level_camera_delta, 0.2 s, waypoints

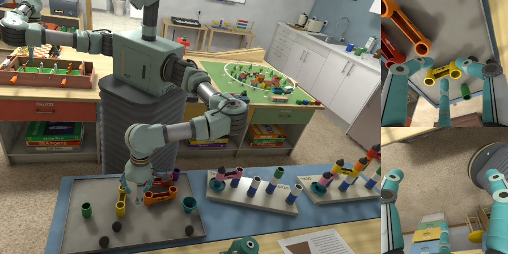R -710 529 1275, 0 100 0, 86 0 -51, 142, tips 0 -82 147, 71 41 147, -71 41 147. L -64 664 554, 0 100 1, 25 1 -97, 44, tips 0 30 146, 26 -15 146, -26 -15 146. Base. Camera 777, 10 55 83, 98 -17 0

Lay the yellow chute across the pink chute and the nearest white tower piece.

R500500500 L456514486500496501499t500500500i500500499m500500500 B500500500
